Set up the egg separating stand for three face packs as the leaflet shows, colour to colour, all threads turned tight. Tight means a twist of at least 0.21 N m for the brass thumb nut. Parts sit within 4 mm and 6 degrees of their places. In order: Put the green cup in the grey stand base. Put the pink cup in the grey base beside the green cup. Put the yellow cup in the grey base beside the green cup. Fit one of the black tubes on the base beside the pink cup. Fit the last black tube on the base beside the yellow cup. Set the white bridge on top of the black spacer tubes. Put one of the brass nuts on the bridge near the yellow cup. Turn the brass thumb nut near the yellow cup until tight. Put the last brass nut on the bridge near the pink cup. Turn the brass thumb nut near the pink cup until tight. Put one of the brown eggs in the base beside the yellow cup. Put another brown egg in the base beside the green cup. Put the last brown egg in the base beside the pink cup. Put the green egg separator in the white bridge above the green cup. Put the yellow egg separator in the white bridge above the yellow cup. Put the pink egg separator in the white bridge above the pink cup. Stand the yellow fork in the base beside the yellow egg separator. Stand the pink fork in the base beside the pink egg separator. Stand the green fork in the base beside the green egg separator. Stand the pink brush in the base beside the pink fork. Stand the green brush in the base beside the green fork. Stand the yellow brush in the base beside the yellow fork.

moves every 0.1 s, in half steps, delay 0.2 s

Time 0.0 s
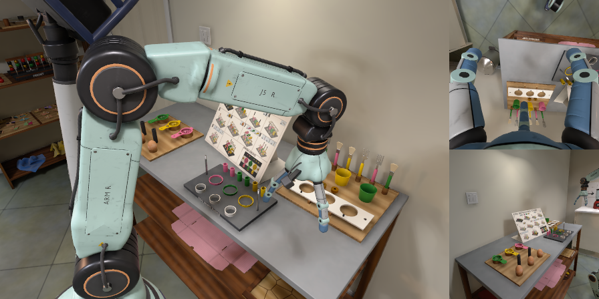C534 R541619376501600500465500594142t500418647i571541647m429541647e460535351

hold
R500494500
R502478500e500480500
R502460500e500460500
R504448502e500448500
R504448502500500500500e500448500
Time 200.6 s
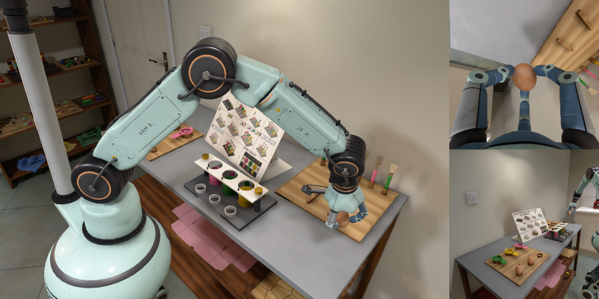C534 R575652394520596519570472566039t500473647i523515646m477515647e491545392

B493523500
Rt500505498i493498497m508497497 B492526500
Rt500504499i494498498m506497498 B491529500
Ri493498498 B491532500
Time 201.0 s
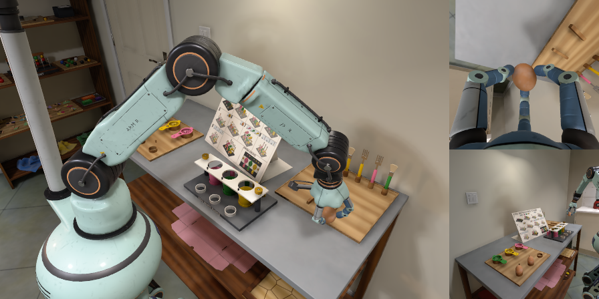C534 R567652399521596519570472566039t500473647i523515646m477515647e483545396

Ri493497498 B490534500
B489535500
R500500500 B489536500
B488538500
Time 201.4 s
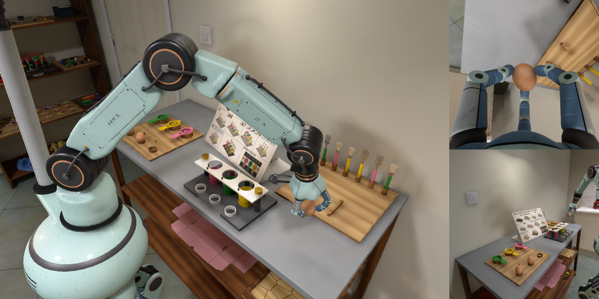C534 R554652406521596519570472566039t500472647i523515646m477515647e470545402

B488539500
Rt500505498i492497497m507497497 B488539500
B488539500
Ri492496497m508497497 B488538500
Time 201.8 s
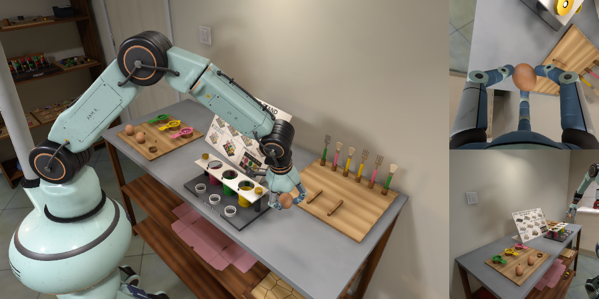C534 R539652414521596519570472566039t500472647i523515646m477515647e455545410

B488537501
B489537501
B490535500
Rt500506498i491496497m509496497 B490533500
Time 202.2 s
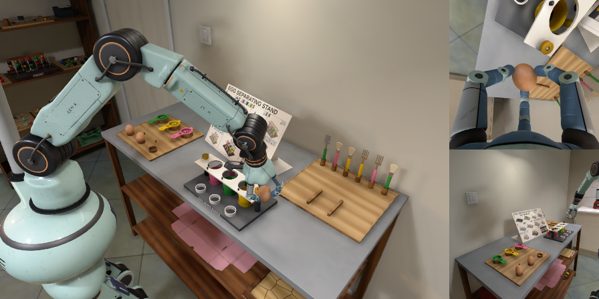C534 R523652422521596519570472566039t500473646i523515646m477515647e440545418

B490531500
Rt500505498i492496497m508496497 B491529500
Rt500504499i494497498m507497498 B492525500
Ri493497498 B493522500
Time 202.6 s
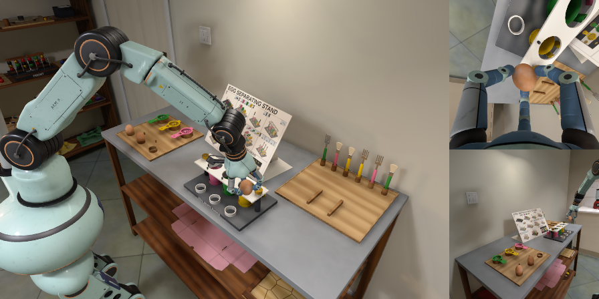C534 R510652429521596519570472566039t500473646i523515646m477515647e426545426

Rt500505498i492496497m508496497 B494519500
Rt500504499i493497498m507497498 B496515500
B497512500
B497509500
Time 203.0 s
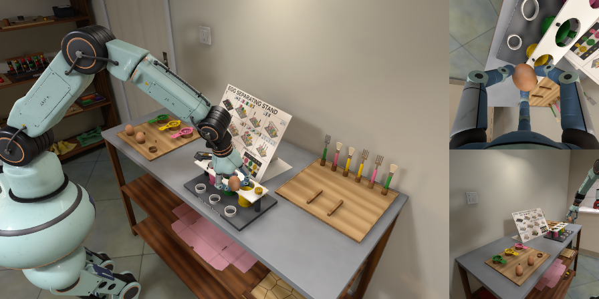C534 R502652433521596519570472566039t500473646i523515646m477515647e417545430

B498505500
hold
hold
hold
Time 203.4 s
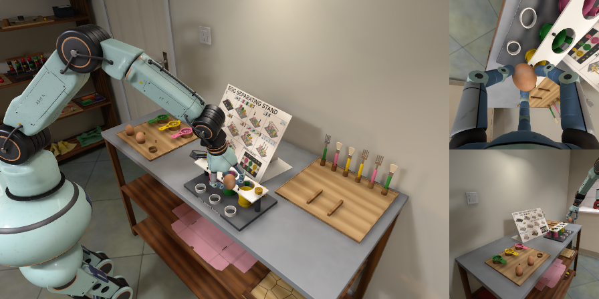C534 R498652435521596519570472566039t500472647i523515646m477515647e414545432

hold
hold
R500510500
R500524500
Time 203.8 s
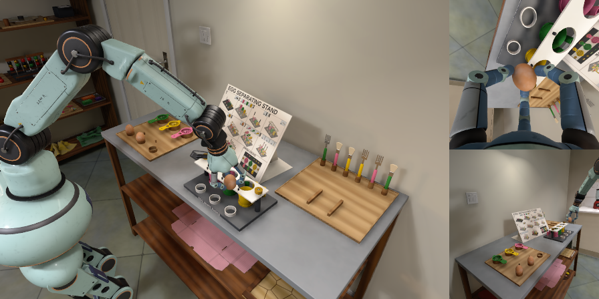C534 R499652435521596519570472566039t500472647i523515646m477515647e414545432

R500548502
R500566502
R500574500
R500572500t500505498i492496497m508497497
